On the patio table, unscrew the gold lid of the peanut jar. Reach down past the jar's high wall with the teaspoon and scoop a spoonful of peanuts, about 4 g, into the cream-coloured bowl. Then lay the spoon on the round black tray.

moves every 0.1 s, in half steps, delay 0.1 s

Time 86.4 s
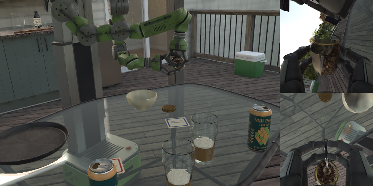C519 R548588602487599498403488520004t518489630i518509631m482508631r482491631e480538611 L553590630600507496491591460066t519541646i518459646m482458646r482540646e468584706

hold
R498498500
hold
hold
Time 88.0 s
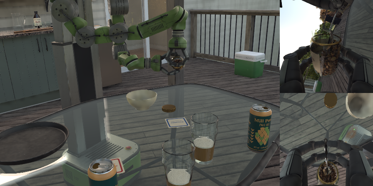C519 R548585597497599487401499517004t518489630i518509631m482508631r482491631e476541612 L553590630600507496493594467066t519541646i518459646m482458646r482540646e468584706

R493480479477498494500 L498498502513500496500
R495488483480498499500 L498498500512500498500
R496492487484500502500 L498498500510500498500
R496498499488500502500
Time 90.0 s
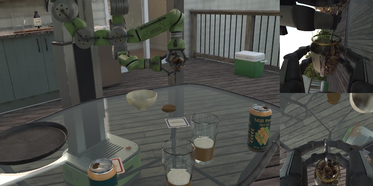C519 R550588605501599485401503516004t518489631i518509630m482508630r482491631e474546616 L553590630600504497495597476066t519541646i518459646m482458646r482540646e468584706

R497482493506500499500
R495484491506500499500
R496484489506500499500
R495490483508500499500
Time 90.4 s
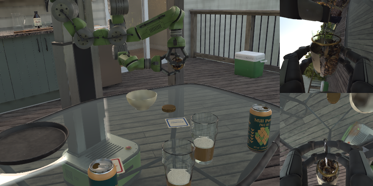C519 R550585604502599490401503516004t518489631i518509630m482508630r482491631e474544614 L553590630600504497495597476066t519541646i518459646m482458646r482540646e468584706

R493498479510500498500
R492504474514500498500
R491508476517500497500t500503498i500495497m500497499
R493512481519500497500
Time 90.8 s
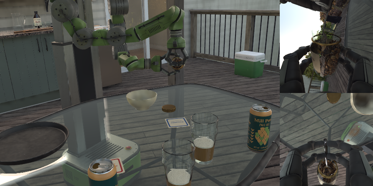C519 R549586599503600500401503516004t518489631i518509630m482508631r482491631e473545609 L553590630600504497495597476066t519541646i518459646m482458646r482540646e468584706

R494516485521500497500
R496516487521500495500
R496516489521500495500
R495512491517500497500
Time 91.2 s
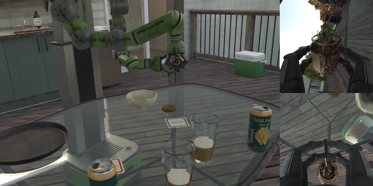C519 R548590597506599515401503517004t518489631i518509630m482508631r482491631e472549603 L553590630600504497495597476066t519541646i518459646m482458646r482540646e468584706

R495508493510500498500
hold
hold
hold
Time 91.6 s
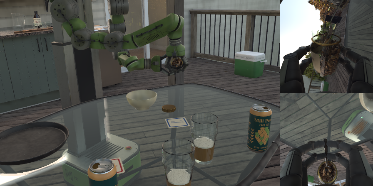C519 R548591596507598520401503517004t518489631i518509630m482508631r482491631e472550602 L553590630600504497495597476066t519541646i518459646m482458646r482540646e468584706

hold
hold
hold
hold
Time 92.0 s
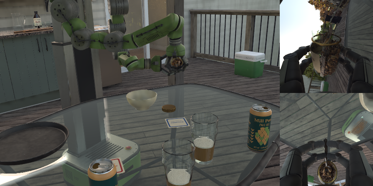C519 R548591596507598520401503517004t518489631i518509630m482508631r482491631e472550602 L553590630600504497495597476066t519541646i518459646m482458646r482540646e468584706

hold
hold
hold
Rr500505497
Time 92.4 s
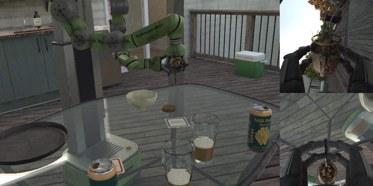C519 R548591596507598520401503517004t518489631i518509630m482508631r482491631e472550602 L553590630600504497495597476066t519541646i518459646m482458646r482540646e468584706

hold
hold
R496496489
R492490472
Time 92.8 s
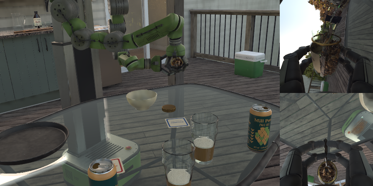C519 R548591595507598520401503517004t518489631i518509630m482508631r482491631e472550601 L553590630600504497495597476066t519541646i518459646m482458646r482540646e468584706

R488488460
R486488457
R478490458500504500500
R468494461500510498500
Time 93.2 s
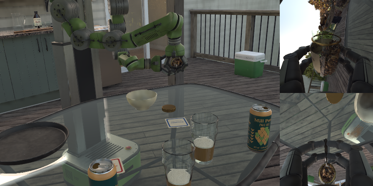C519 R545589586507598520402503518004t518489631i518509630m482508631r482491631e470548597 L553590630600504497495597476066t519541646i518459646m482458646r482540646e468584706

R450504460500516498500 L498498502498500500500
R431510461498522498500 L500498502494500501500
R423514462496528497500 L500498500490502502500
R421516462496528497500 L500498500485502504500
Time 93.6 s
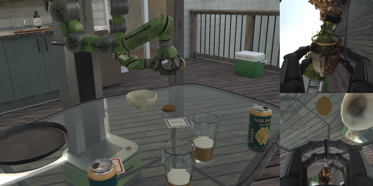C519 R533591577513598517406506534004t518489631i518509630m482508631r482491631e458556596 L554590630600505496494596472066t519541646i518459646m482458646r482540646e468584706

R421516462498528498500 L502500500481502505500
R421518464500528500500 L504500501479502505500
R423518464500526500500 L506500501479502507500
R423518464498526500500 L504500499479502507500
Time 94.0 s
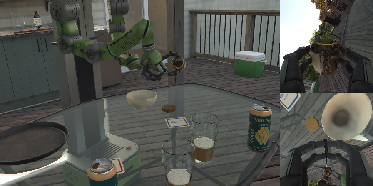C519 R516595569518598513415508552004t518489631i518509630m482508631r482491631e444564597 L555591630599509493489590458066t519541646i518459646m482458646r482540646e467584707

R421518464498526500500 L504500501477502505500
R421518464498526500500 L504498501477502505500
R424518466498526500500i500496498m500498499r500506496 L504500499479502507500
R430516469500524502500 L506502499479502507500
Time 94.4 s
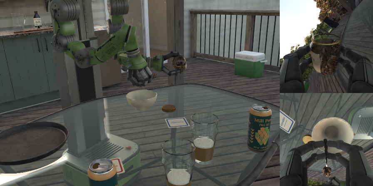C519 R500598561521597508427510567004t518489631i518509630m482508631r482491631e432569600 L556591629599512490485581444066t519541646i518459646m482458646r482540646e467584707

R434516470500522502500 L509502497477502505500
R436514472498522502500 L509502493477502505500
R439514474491520503500 L512504490479502507500
R449514478486518502500 L512504490479502507500
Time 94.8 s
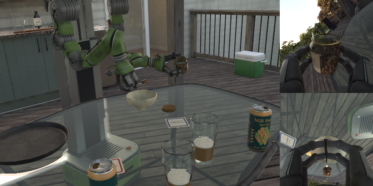C519 R486602554521598502439512578004t518489630i518509631m482508631r482491631e424573603 L559593628598515487480570431066t519541646i518459646m482458646r482540646e466584707

R465514489475512502500 L512506486477502505500
R484510498465504503500 L517508484477500505500
R498508502461498502500 L519510483479502507500
R502506502461498502500 L517508480479502507500
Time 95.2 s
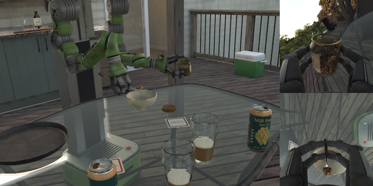C519 R481604552520596479442529576004t518489630i518509631m482509631r482491631e417579611 L562595624597516483477556421066t519541646i518459646m482458646r482540646e467586703

R501504504461498502500 L517510480477502507500
R501502504461496502500 L517508478477502505500
R503498505463492502500 L517508478479502505500
R505494507463490504500 L517508478479502507500
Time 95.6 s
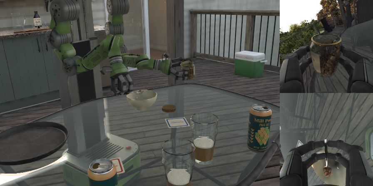C519 R482605552519586454439548563004t518489630i518509631m482509631r482491631e410583617 L567597619596517479474542413066t519541646i518459646m482458646r482540646e469587699

R505490507463488506500 L517510480477502507500
R505488507465488507500 L517510480477502507500
R505488507465488507500 L517508480477502505500
R505488507465488507500 L517506478479502505500
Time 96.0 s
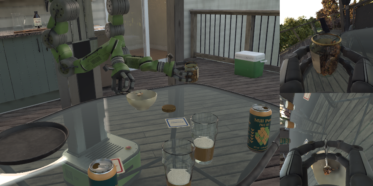C519 R484602552520572434432559543004t518489630i518509631m482509631r482491631e404584620 L571600614595517475471525407066t519541646i518459646m482458646r482540646e471588695

R505488507463488504500 L517510478479504507500
R505488507463488504500 L517510480477504507500
R503490505465484501500 L515508482479502505500
R502492502468480495500 L513506484483502503500
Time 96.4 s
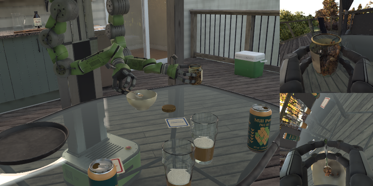C519 R485599553525553419427565519004t518489630i518509631m482509631r482491631e396585620 L575603609594517471469508405066t519541646i518458646m482458646r482540646e473589692

R499494504469478491500 L510504487487502504500
R499494504472476488500 L507502493490500502500
R502496502474476488500 L503500496494500501500
R502494502474478488500
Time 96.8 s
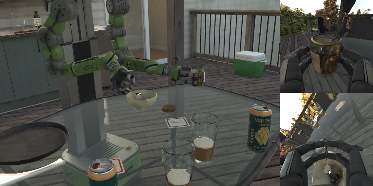C519 R486598553543533416431572492004t518489630i518509631m482509631r482491631e385585623 L577604607594517469468500405066t519541646i518458646m482458646r482540646e475589690

R500494502477482488500
R500496502485484492500
R500498502490490497500
hold
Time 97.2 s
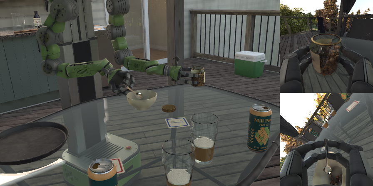C519 R487597554553520418436573476004t518489630i518509631m482509631r482491631e379584626 L577604607593517469468500405066t519541646i518458646m482458646r482540646e475589690

hold
R498498502
hold
hold
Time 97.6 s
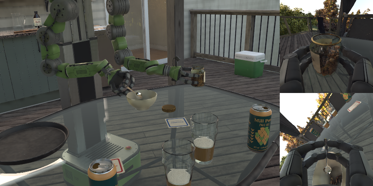C519 R487597554554519418436573476004t518489630i518509631m482509631r482491631e379584626 L577604607593517469468500405066t519541646i518458646m482458646r482540646e475589690

R499498504
hold
hold
R502498498503502505500 L488496500504502499500
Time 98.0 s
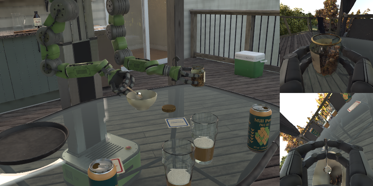C519 R487597554554519418436573476004t518489630i518509631m482509631r482491631e379584626 L577604607593517469468500405066t519541646i518458646m482458646r482540646e475589690

R505498497506504513500 L474496498509506495500
R509498495511506522500 L458496496513508492500
R513498494514508528500 L448498494518510489500
R515500492516508531500 L442498493520514489500
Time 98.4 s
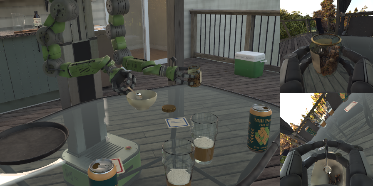C519 R489597552546533417425565484004t518489630i518509631m482509631r482491631e386584624 L569603606592515465463511408066t519541646i518458646m482458646r482540646e472589694

R516500490517508533500t500502499i500495497m500496498 L440500493522514489500
R518502491517508533500 L438498493522514487500
R518502491517508533500 L438498493520514487500
R516504490517510533500 L440498493520514487500
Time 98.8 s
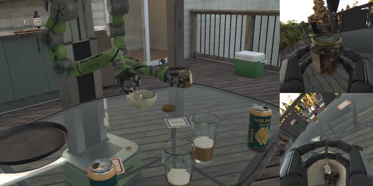C519 R492598550531552420411546496004t518489630i518509631m482509631r482491631e401585620 L556604604590514458456529415066t519541646i518459646m482458646r482540646e469588701

R516506488517510535500 L440496493522514487500
R518508489517508535500 L438498493522514487500
R518508489515508533500e578474478 L440500493522514489500e500500516
R516510488516508531500 L442496493520512489500
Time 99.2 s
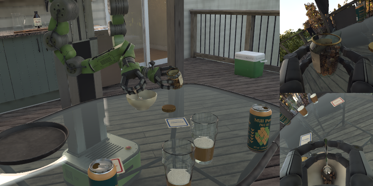C519 R496601548510567426403522506004t518489630i518509631m482509631r482491631e419581615 L543604602586514451451547427066t519541646i518459646m482458646r482540646e468588706

R514510490516508529500 L446496494518512489500
R509508491513506522500 L458500496515510492500
R507506495508504515500 L472498496511506494500
R502502498503502509500 L484496498505504497500
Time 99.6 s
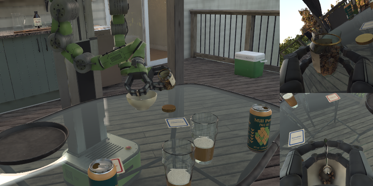C519 R498603546495574432401504512004t518489630i518509631m482509631r482491631e430577611 L534604600584514447450558436066t519541646i518459646m482458646r482540646e469587709

hold
hold
hold
R498500500
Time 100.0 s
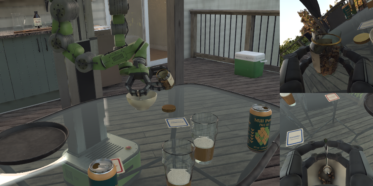C519 R498603546494574433401503512004t518489630i518509631m482509631r482491631e431577611 L533604600583514446449559437066t519541646i518459646m482458646r482540646e469587710

hold
hold
R498498502
hold
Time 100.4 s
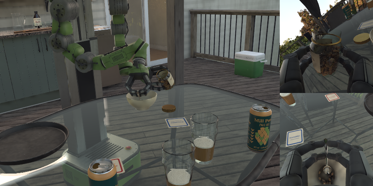C519 R498604545494574432401503512004t518489630i518509631m482509631r482491631e431577611 L533604600583514446449558437066t519541646i518459646m482458646r482540646e469587710

hold
hold
hold
hold
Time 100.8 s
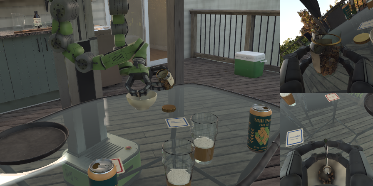C519 R498604545494574432401503512004t518489630i518509631m482509631r482491631e431577611 L533604600583514446449558437066t519541646i518459646m482458646r482540646e469587710

L498498502
hold
hold
hold
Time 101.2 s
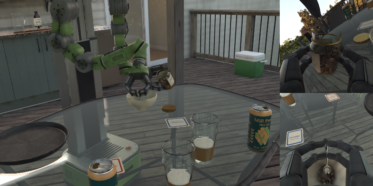C519 R498604545494574432401503512004t518489630i518509631m482509631r482491631e431577611 L533604600583514446449558437066t519541646i518459646m482458646r482540646e469587710

hold
hold
hold
hold
